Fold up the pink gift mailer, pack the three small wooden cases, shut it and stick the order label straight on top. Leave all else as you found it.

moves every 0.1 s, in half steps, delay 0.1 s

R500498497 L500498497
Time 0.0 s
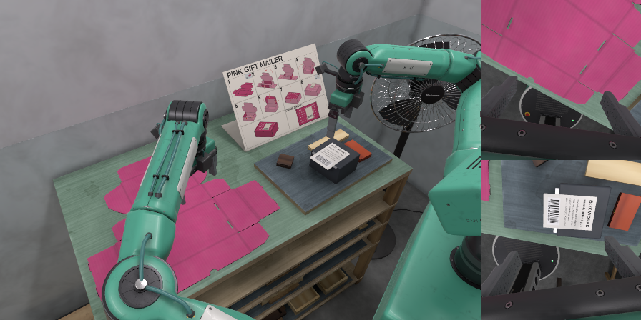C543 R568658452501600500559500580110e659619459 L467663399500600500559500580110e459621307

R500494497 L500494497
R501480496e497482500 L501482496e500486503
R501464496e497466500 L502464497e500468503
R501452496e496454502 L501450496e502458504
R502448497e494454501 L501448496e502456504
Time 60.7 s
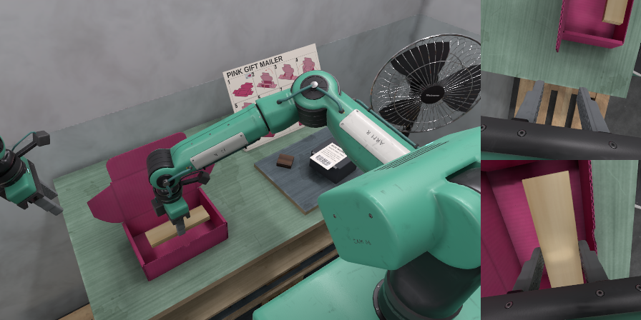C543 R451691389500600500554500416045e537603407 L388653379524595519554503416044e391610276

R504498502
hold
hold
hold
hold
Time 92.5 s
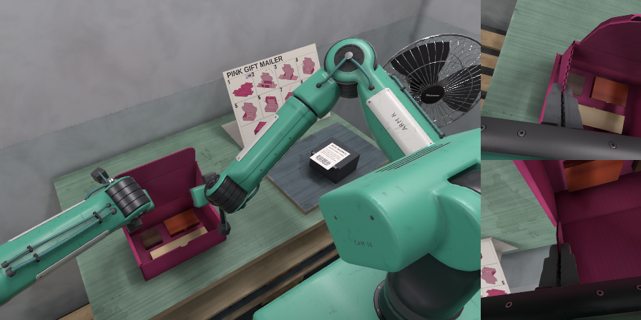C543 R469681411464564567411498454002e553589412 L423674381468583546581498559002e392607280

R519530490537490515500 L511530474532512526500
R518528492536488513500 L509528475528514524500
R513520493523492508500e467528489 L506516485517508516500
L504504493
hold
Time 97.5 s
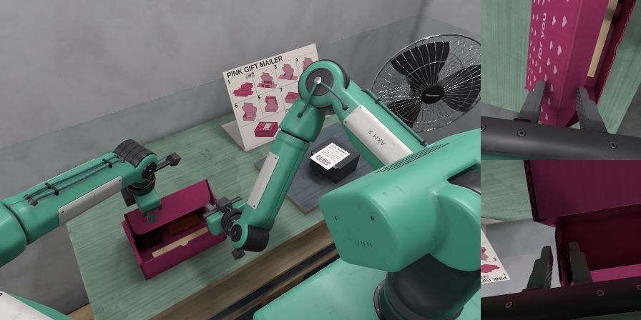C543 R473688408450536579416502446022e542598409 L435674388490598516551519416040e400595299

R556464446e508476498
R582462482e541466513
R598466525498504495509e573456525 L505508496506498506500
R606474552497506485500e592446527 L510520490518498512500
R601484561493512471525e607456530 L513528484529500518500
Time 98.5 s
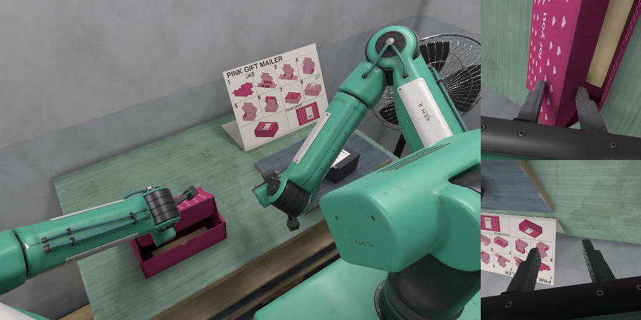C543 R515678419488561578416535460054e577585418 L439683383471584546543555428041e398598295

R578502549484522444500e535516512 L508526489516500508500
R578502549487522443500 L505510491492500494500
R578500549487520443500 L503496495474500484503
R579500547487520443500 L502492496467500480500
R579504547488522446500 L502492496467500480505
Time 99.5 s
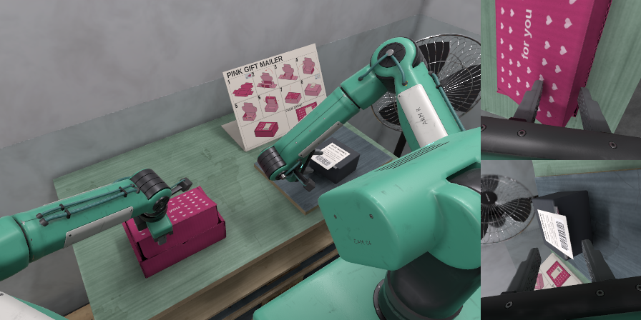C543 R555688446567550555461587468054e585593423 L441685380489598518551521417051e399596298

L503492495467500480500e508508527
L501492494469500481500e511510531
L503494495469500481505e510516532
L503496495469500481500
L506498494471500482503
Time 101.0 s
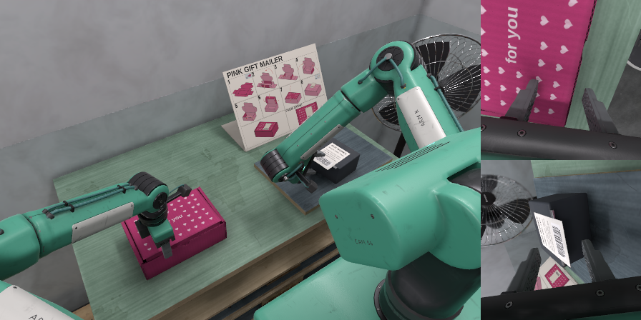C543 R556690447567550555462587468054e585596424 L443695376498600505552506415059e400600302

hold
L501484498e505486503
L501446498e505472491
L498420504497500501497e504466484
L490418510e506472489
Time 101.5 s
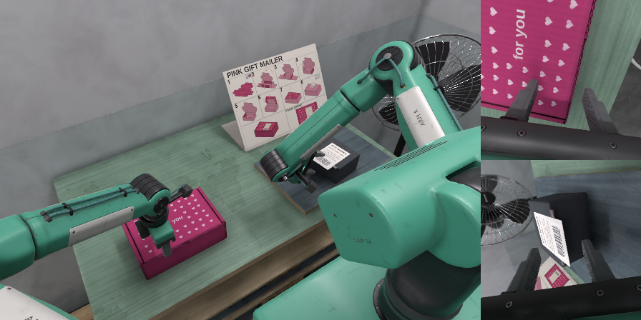C543 R556690447567550555462587468054e585596424 L443690376495599509552511415059e400598300

L476436528495500497486e507484504
L458466548492500494500e508502523
L447488560490500493487e511516540
L446494564489500494500e514518546
L458494548493500496500
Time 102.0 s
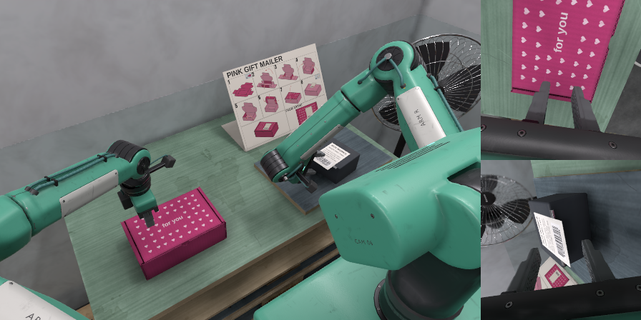C543 R556690447567550555462587468054e585596424 L433679388499600502552503415029e401595302

L482496522
hold
hold
hold
hold
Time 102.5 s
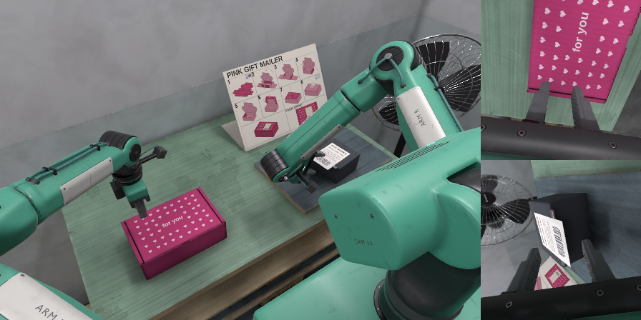C543 R556690447567550555462587468054e585596424 L429678392500600500552500414029e403597306

hold
R500500500 L498498499
hold
L501500498
hold
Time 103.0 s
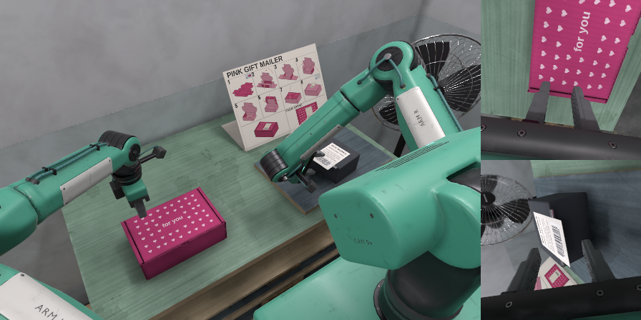C543 R556690447567550555462587468054e585596424 L428678393500600500552500415029e403597306

hold
R512498511
R521498525e528512506
R523500526e538516509
R522500518e530518507
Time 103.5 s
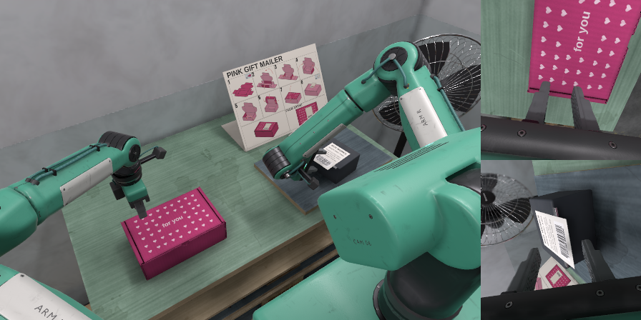C543 R559690450567550555462587468054e588597424 L428679392500600500552500415029e403597306

R511498508500498500500e516510504
hold
hold
R501498498500500500460
R503498499500500500460
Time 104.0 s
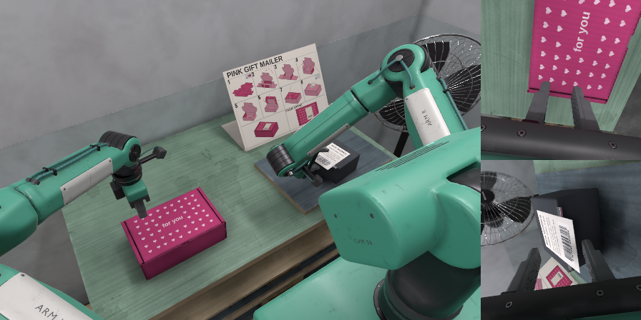C543 R560690452566550556462587468052e592599425 L429679393500600500552500415029e403597306

R503498499502500501460
R507500504502500501479
R504500500500500500500
hold
hold
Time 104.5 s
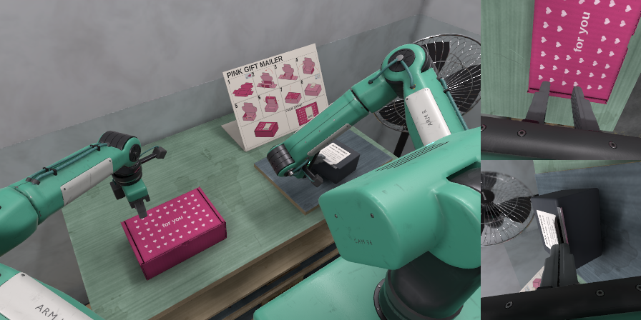C543 R561690452566550556462587468000e593598425 L429679393500600500552500415029e403597306

hold
hold
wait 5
R497480494
R491464491
R481456481
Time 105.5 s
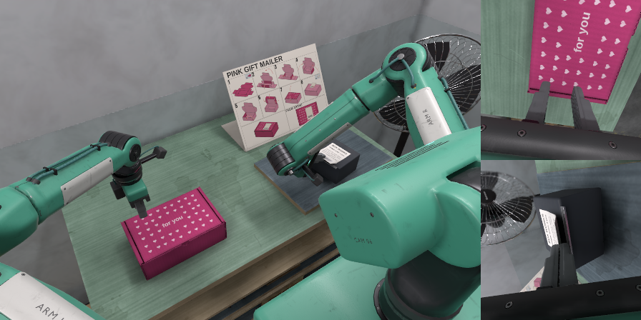C543 R560688452566550556462587468000e593598425 L429679393500600500552500415029e403597306

R472454472
R455448460
R440446450
R421454440496492503500
R406464434493480505500e439476483
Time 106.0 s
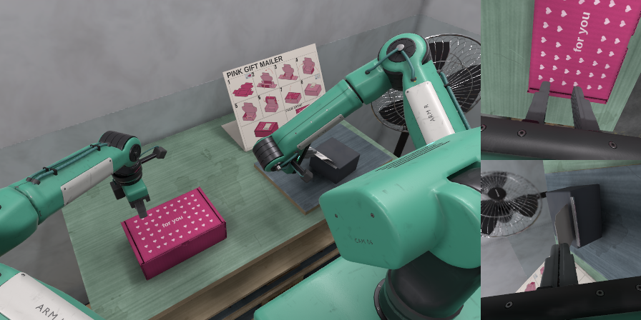C543 R548675442566550556462586467000e587591422 L429679393500600500552500415029e403597306

R397480434486464509500e443482483
R392496438480452512500e453488486
R390502443482446513500
R389502445487442511500
R388504442493440510500
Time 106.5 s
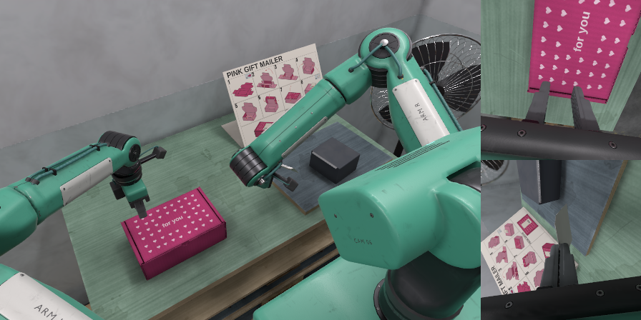C543 R519672426536563569472577443000e574586418 L429679392500600500552500415029e403597307

R386504442497440510500
R386504442505440507500e442498478
R388502442511440506500e435498472 L503496499
R388502442515440506500e433502469
R387502444522442505500e428504466 L502498501500498500500
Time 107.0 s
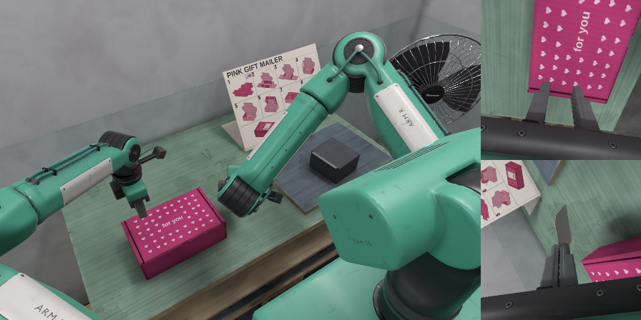C543 R488672410491562578502578438000e558585412 L428678393500600500552500415029e403597307

R387504444527444505500e421508458
R388506442529448504500 L503498499
R396516444523462503500
R412524448514476503500
R448518470508488502500
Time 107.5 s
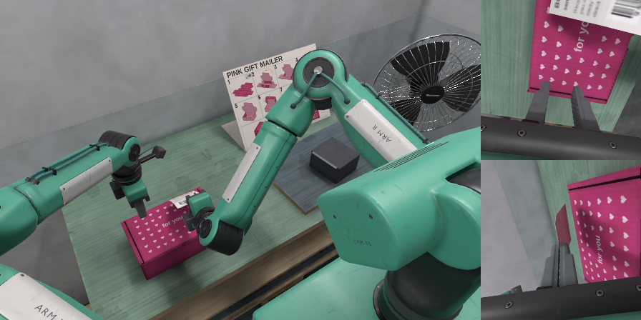C543 R459675395455544578522590461000e537588400 L428678393500600500553500415029e403597307

R484506492 L504498500
R502500501
hold
hold
hold
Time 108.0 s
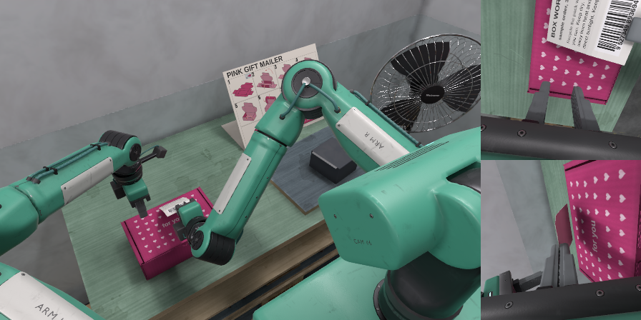C543 R454677392453542577523591464000e531592397 L429678393500600500553500415029e403597307

hold
R504498502
hold
hold
hold
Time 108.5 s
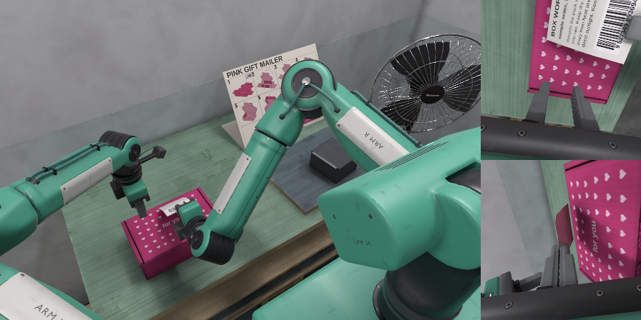C543 R454677393453542577523591464000e531592397 L429679393500600500553500415029e403597307

R505510496
R506522492
R506528492
R506528492498502499500e487518495
R509528491496502498500
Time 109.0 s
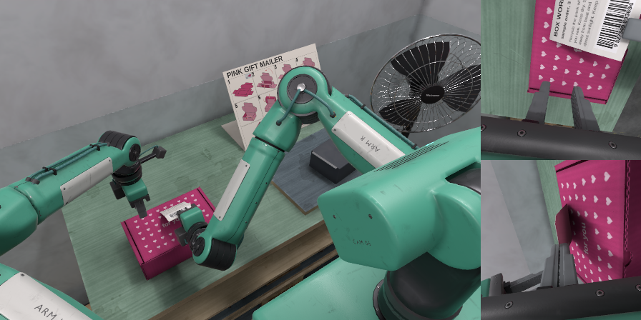C543 R455682391453542577523591464000e530595397 L429679393500600500553500415029e403597307

R509526491496500498500 L508500502
R509526491496500498500 L540516523
R507526490495500497500 L571532545
R508528493495500497500 L585542552e542520579
R507526495495500497500 L575546547e543520573
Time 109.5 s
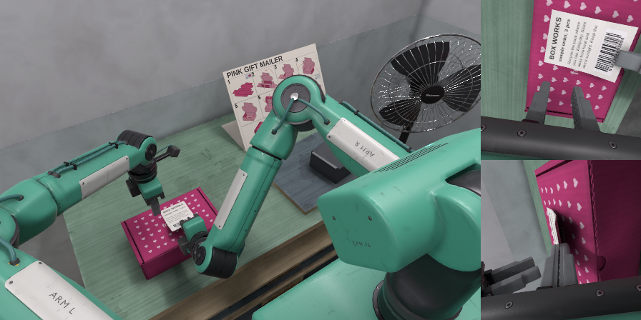C543 R456690389454547576525588460000e527599397 L438683399500600500553500415029e406599314

R506516494 L548550525
L519550508
L504540500
L503526499
L503512499
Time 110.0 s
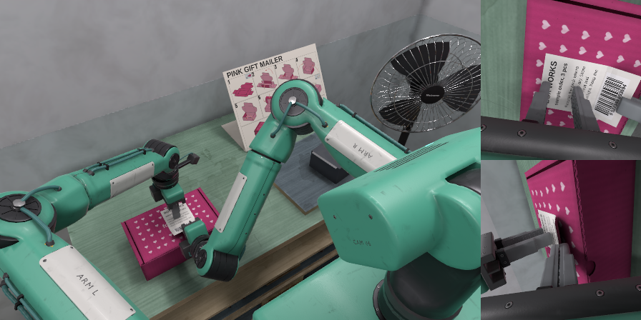C543 R457693388455548575525588459000e527602397 L446696404500600500553500415029e412605325

L503506499500502500500
hold
hold
R503498499500500500510
hold
hold
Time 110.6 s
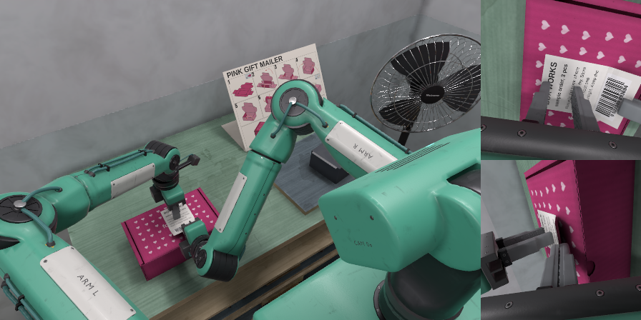C543 R457693388455548575525588459004e527602397 L446696404500600501552501415029e412606325

hold
R505496498
R516492488
R530486478
R543482475500500500503
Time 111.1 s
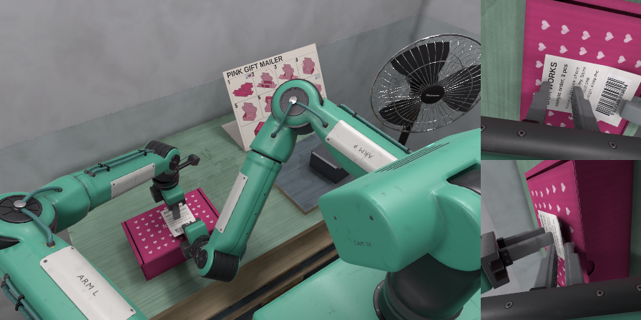C543 R458693387455548575525588459010e527602397 L446696404500600501552501415028e412606325

R554476484500500500513 L503506499
R571468511e541462524
R586460539500500500510e566450538 L504504497
R592458556e584446542 L509488487
R592458561500500500511e594448541 L519472474
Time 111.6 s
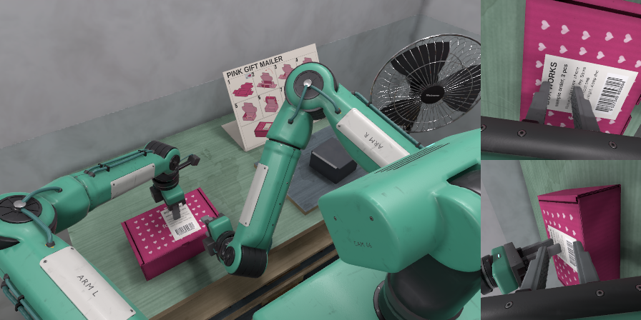C543 R474685387454548575525588459033e536593402 L446696404500600501552501415029e412605325

R592456558e602448538 L525472461
R586456551e601454531 L529486454
R554474531e565474519 L523506460504500502500
R518492512 L517520473507500504500
L508526486505500503500
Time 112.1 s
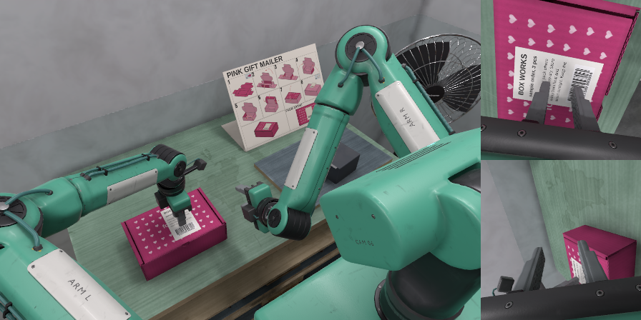C543 R496675401454548574525588459044e560581411 L452693395499600502552502415029e409601320

L501524494e504508509
R501498498 L501514498
hold
hold
hold
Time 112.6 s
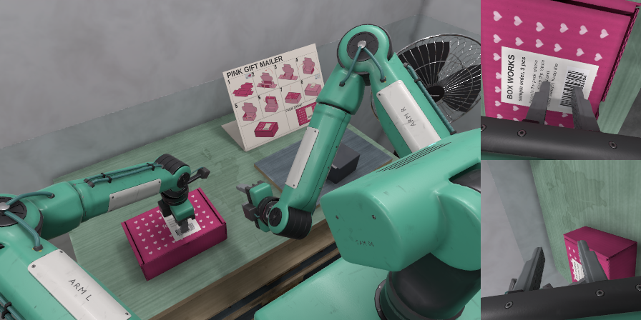C543 R496675402454548575525588459044e560581411 L453697394498600504552504415029e410601320

hold
L498464495
L490422488502500501512
L464406470502500501500e478456443
L438420446500500500519e469462422
L421432435e461476407
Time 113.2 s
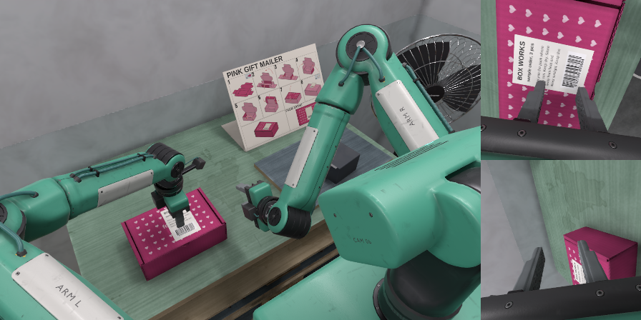C543 R495676402454549575525587459044e560581411 L449684391498600504552505415041e407595313

R501500498 L416438432500500500512e462486401
L416438432e469492402
L422442438e476496410
L454464459
L485486485
